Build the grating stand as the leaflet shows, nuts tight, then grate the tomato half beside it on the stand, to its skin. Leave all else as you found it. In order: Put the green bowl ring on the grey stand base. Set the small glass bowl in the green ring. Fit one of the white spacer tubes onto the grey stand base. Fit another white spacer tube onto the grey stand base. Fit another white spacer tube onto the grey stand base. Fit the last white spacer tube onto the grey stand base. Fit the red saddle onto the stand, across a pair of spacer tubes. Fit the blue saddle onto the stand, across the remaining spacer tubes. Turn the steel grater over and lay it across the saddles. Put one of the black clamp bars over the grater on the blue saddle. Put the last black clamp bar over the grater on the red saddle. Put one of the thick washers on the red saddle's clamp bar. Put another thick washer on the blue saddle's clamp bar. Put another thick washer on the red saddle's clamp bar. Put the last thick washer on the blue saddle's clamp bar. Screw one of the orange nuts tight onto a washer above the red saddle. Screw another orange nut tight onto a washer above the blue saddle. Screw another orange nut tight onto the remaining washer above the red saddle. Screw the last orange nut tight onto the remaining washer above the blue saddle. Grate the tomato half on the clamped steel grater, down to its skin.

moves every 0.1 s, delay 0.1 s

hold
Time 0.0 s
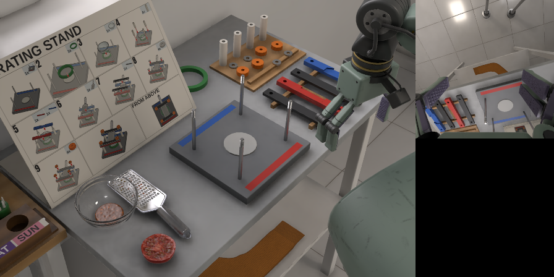C543 R567672442500600500414500449120e642633396

Re501505504
Re502514510
hold
hold
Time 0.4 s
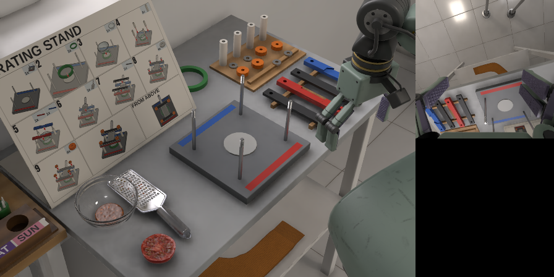C543 R567672442500600500414500449120e642635398

hold
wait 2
B500499500
B502496500
B505492500
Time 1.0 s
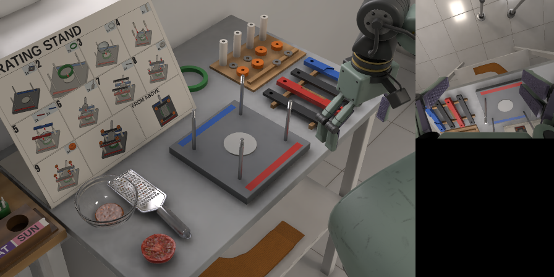C543 R567672442500600500414500449120e643636399

B508487500
B511481500
B514476500
B516472500
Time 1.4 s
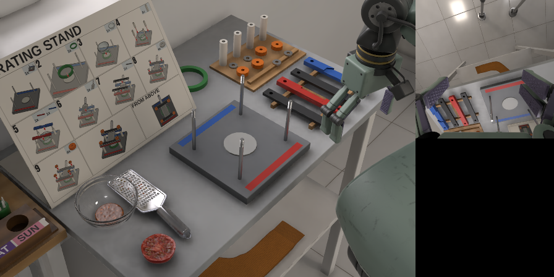C543 R571672450500600500414500449120e647636406

B518468500
B520464500
B522462500
B523459500
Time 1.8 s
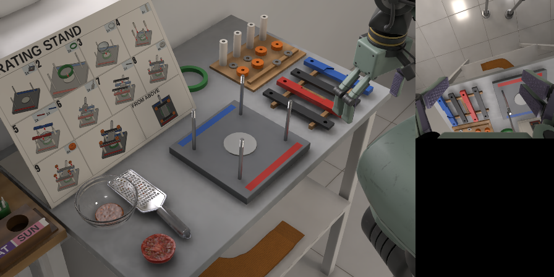C543 R580672464500600500414500449120e655636421

B524458500
B525456500
B525456501
B525455501
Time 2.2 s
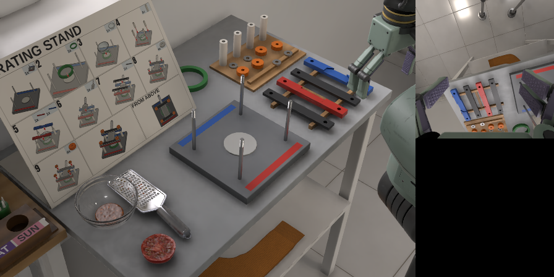C543 R590672483500600500414500449120e665636439

B525457500
B525457500
B523459500
B522460500
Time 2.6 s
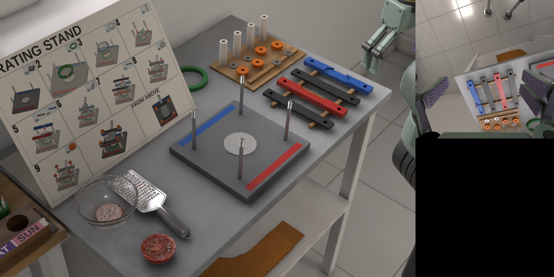C543 R600672501500600500414500449120e675636457

B520464500
B519468500
B516472500
B514476500
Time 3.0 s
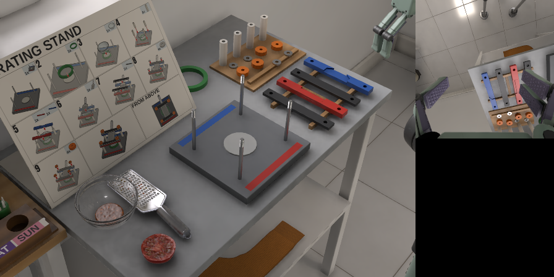C543 R608672514500600500414500449120e683636471

B511480500
B509485500
B505490500
hold
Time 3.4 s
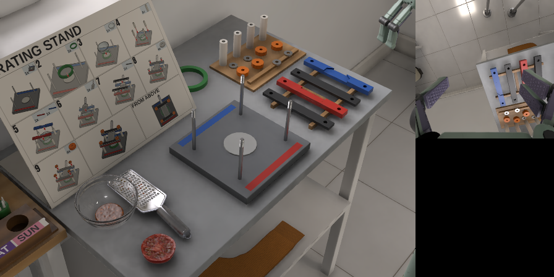C543 R612672521500600500414500449120e687636478

hold
hold
hold
hold
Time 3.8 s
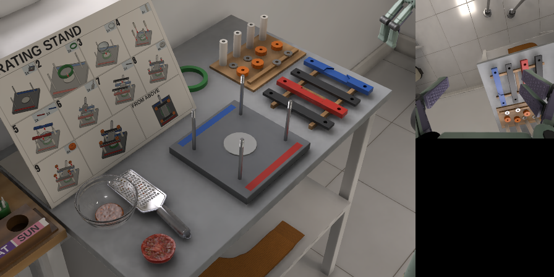C543 R612672521500600500414500449120e687636478

hold
R497500500500502500500
R494500501500506500494
R489500502500510500500
R485500503500514500487
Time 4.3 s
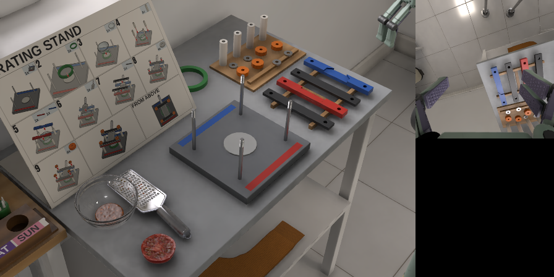C543 R610672521500600500411500454118e686634479

R479500504500518500500e488492516
R475500505500523500489e485495522
R469500506500528500500e481500531
R464500507500532500481e477502536
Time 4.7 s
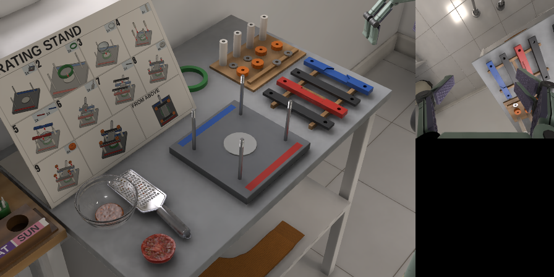C543 R602672523500600500403500476104e681631484

R459500508501536500500e472501538
R454500509501541500479e466492534
R450500510500545500500e461489532
R447500510500548501476e457493533
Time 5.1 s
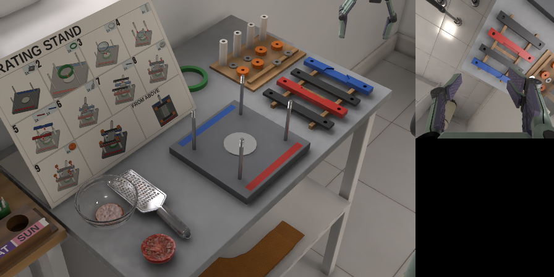C543 R583672527501600500406501535077e665629503

R445500510501550501500e454500535
R445500510501550501477e451506535
R445500510501550500500e450501528
R446501511501549500480e449499522
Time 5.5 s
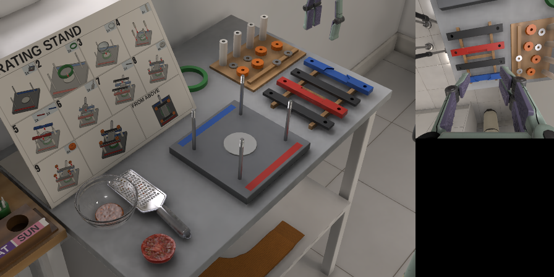C543 R560672530501600500452501588049e644629516

R444503511501550501500e448505521
R445508511501550501494e450504516
R447514511501549501500e451510515
R449518510501547501500e453509511
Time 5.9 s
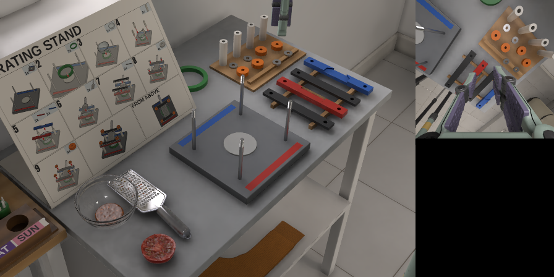C543 R537674535501600500521500598030e622631523

R451523509501545501500e455507507
R453524510501543501500
R456523509501540501500
R459522509501537501500
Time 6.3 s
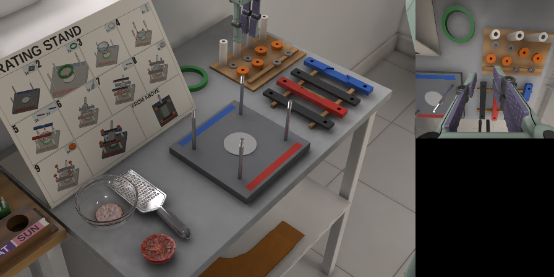C543 R519682538501600500570500571030e607633525

R466521507501532501500
R471523506501527501500
R479532505500520501500
R485540504500514501500
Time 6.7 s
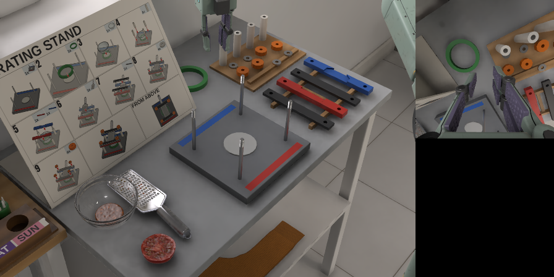C543 R502693541501600500596499527030e590637524

R492538502500508501500
R497529501
R500515500
hold
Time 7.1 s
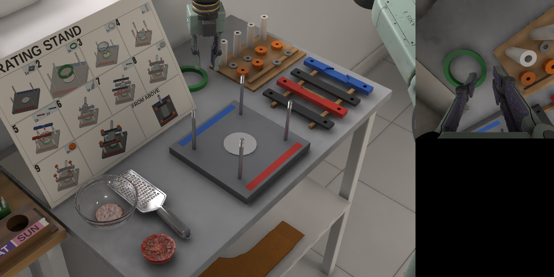C543 R499707542500600500598500518030e589643526

hold
hold
hold
R499505500
R499510500
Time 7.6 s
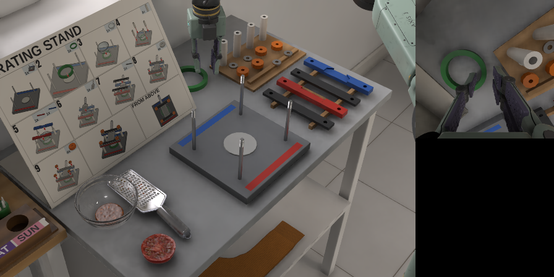C543 R500708542500600500598500518030e589643526

R499514500
R500512501
R500508500
hold
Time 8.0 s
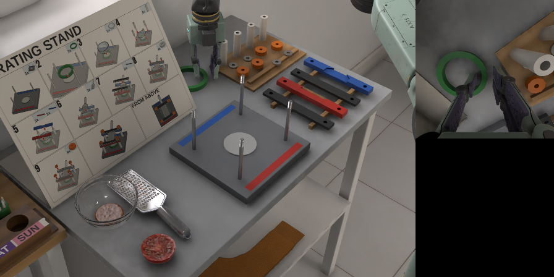C543 R499713542500600500598500518030e588645527

hold
R500500500501500499470
hold
R500500500500500500500
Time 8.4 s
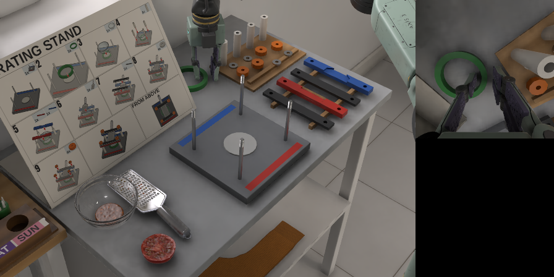C543 R499713542500600500598499518028e588645526

hold
hold
hold
hold
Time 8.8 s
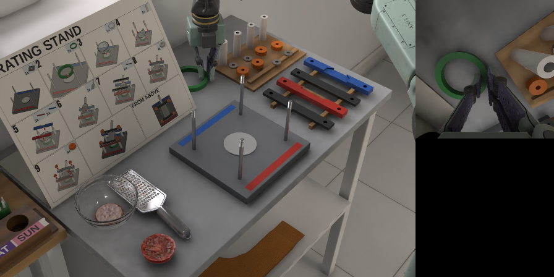C543 R499713542500600500598500518010e588645527

hold
hold
hold
R500493500
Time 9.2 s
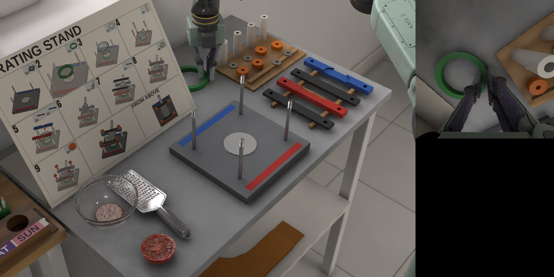C543 R499713542500600500598500518010e588645527

R500484500
R500470500
R500460500
R500450500
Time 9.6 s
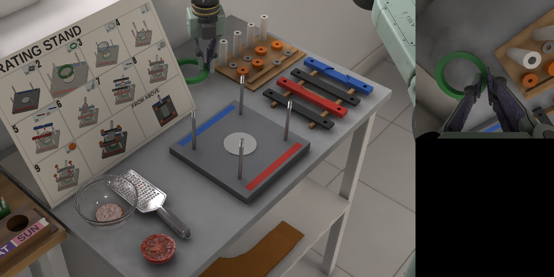C543 R499702542500600500598500518010e588640525

R500447500
R499444500
R500445499
R502446494500498500500
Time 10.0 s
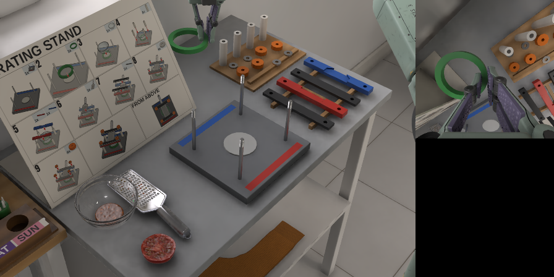C543 R499682542500600500598500518010e587633522

R506449487500496500500
R513466472500491499500e511492498
R519482459500486499500e523498504
R522496452500483500500
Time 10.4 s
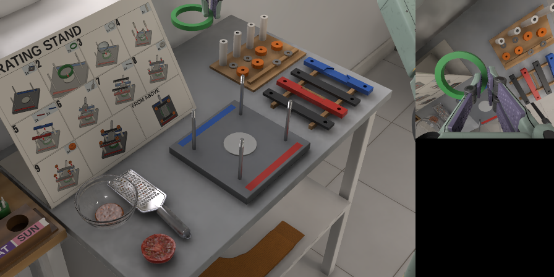C543 R504664531500600501595500530010e591625519

R523502449499482500500e525504508
R524509448499482499500e520514511
R523514451499482499500e516515510
R522518452499483499500
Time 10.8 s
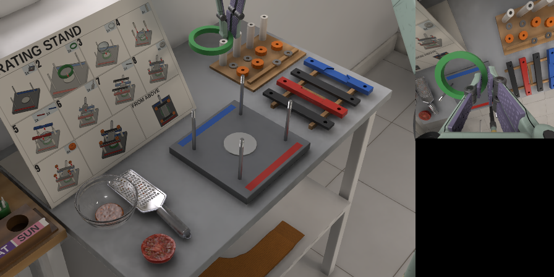C543 R514666510500600501585499553010e600628522

R522523451498483499500
R521528454498484499500
R519533458499485500500
R516541465499488500500
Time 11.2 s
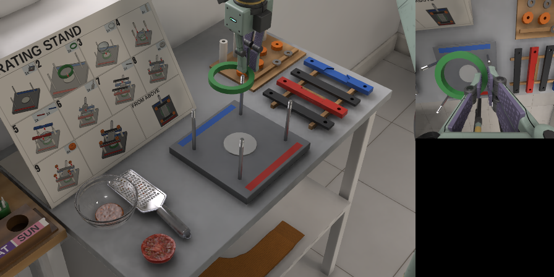C543 R523677491500600501570499571010e605632525

R512546474499491500500
R506550485
R502547495e500524509
R501539499
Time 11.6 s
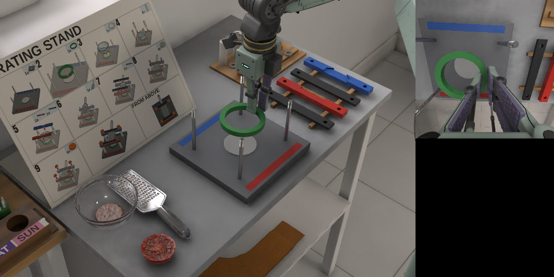C543 R526696484500600500564499577010e605640528

R501528499
R500514499
R500504500
hold
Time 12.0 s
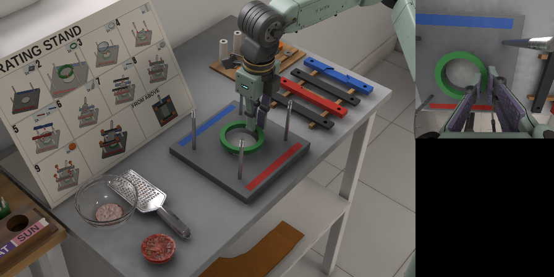C543 R526704484500600500564500577010e604644529

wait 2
R500501500
R499503500
R499505499
R499506499
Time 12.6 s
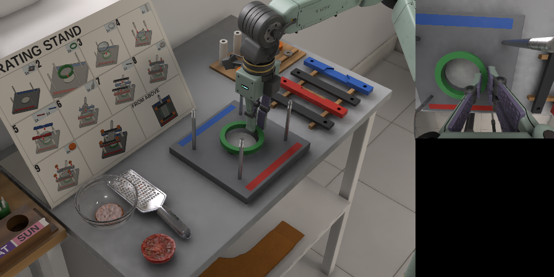C543 R526705484500600500564500577010e604645529

R500506500
R500505500
R500504500
hold
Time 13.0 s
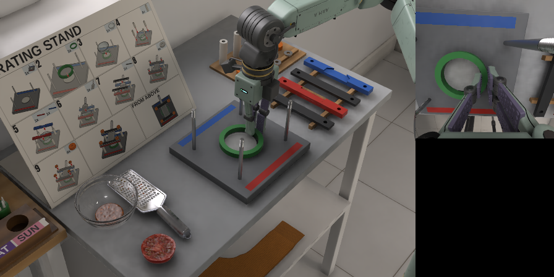C543 R526707484500600500564500577010e604645529

hold
hold
R501501500500500500520
hold
hold
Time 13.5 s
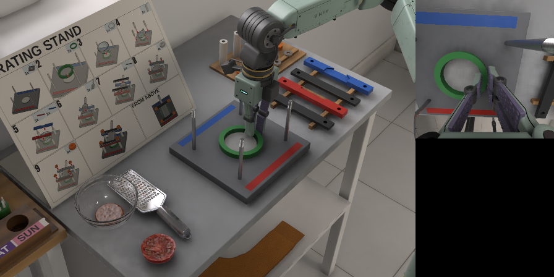C543 R526708484500600500564500577013e604646529

hold
hold
hold
R499496500
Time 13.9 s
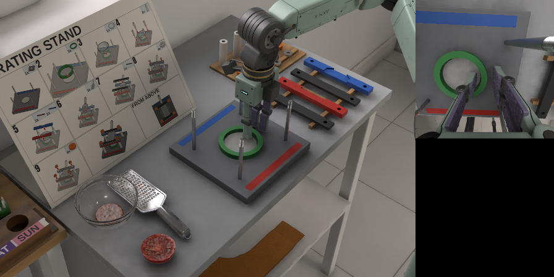C543 R526708484500600500564500577030e604646529

R499489500
R498478499
R494467496
R486461490499500501500
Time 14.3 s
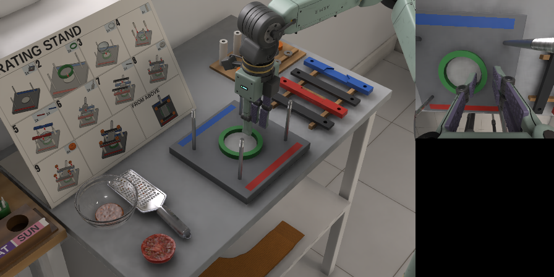C543 R525703484500600500564500577030e604644529

R476460483498500501500
R468463478497500502500
R464467475496500503500
R461471473496500503500
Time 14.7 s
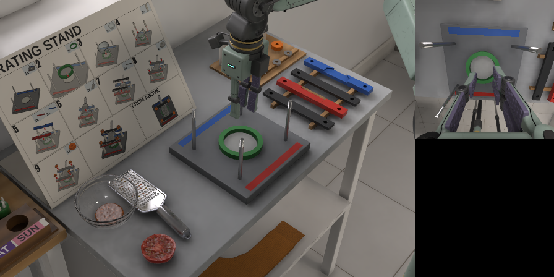C543 R514685476497600497564504576030e591634523

R459475472496500503500e459494485
R456482469496500504500e455506486
R455492469496500504500e453515486
R455503469496500504500e456515484
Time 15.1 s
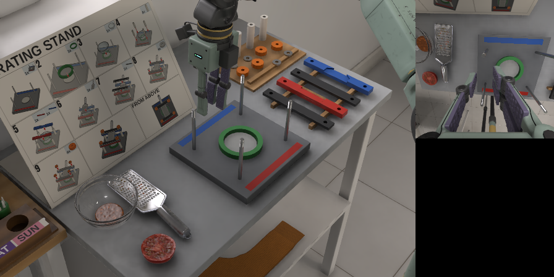C543 R499676465494599492564510576030e577633518

R456513470496500504500
R457522470496500505500
R459528472496500505500
R462530474497500504500
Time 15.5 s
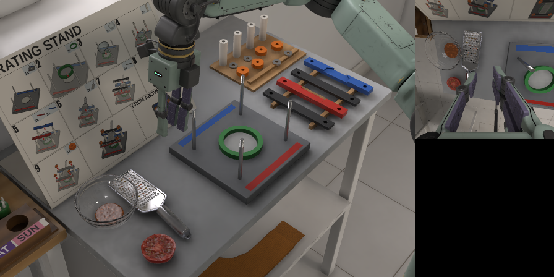C543 R479681451489598485563519575030e557641509

R463532475497500504500
R470529480497500503500
R480525487
R488518493499500502500
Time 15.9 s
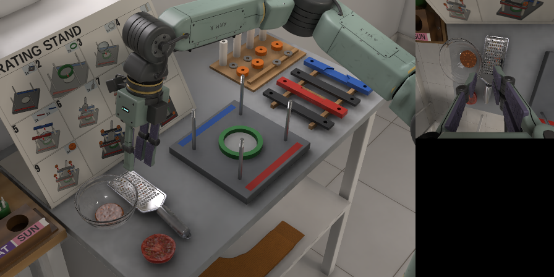C543 R465693441485597481562524574030e547647503

hold
R499502500
hold
hold
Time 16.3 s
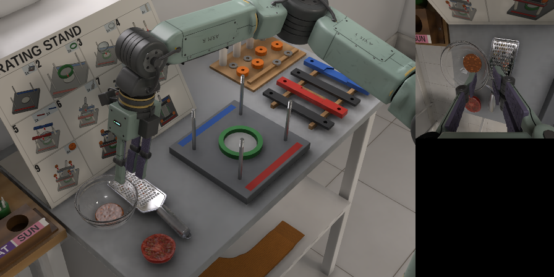C543 R463696440484597480562525574030e547649503

hold
R499505501
R498510502
R498515502
R498517502
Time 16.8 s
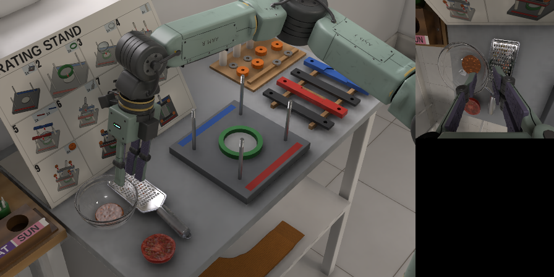C543 R462700440484597480562526574030e546650503

R499517501
R500513500
R500507500
hold
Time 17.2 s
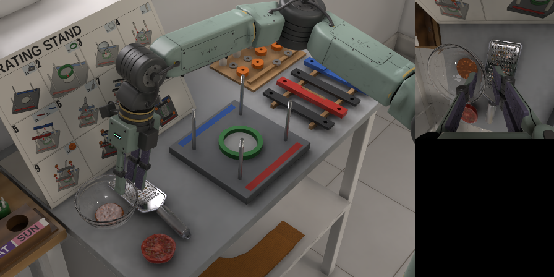C543 R462705440484597480562525574030e546653504

hold
R500500500500500500470
hold
hold
hold
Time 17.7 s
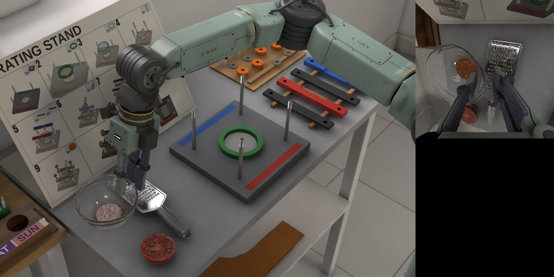C543 R462705441484597480562526574021e546653504

hold
hold
hold
hold
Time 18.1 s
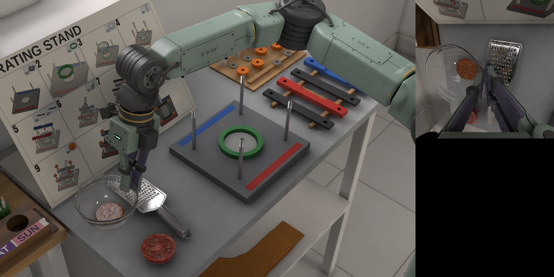C543 R462705441484597480562525574004e546653504

hold
hold
R500493500
R501485500
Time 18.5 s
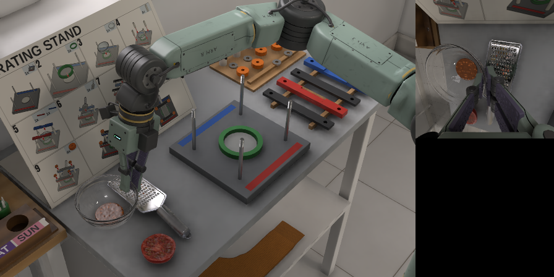C543 R462705441484597481562525574004e546653503

R504473502
R507464505
R514459511e512485507
R522458515
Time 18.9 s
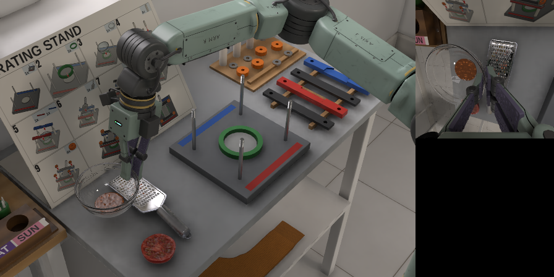C543 R463695442484597481562525574004e548648504

R530461520
R534466524
R538473527
R540478528
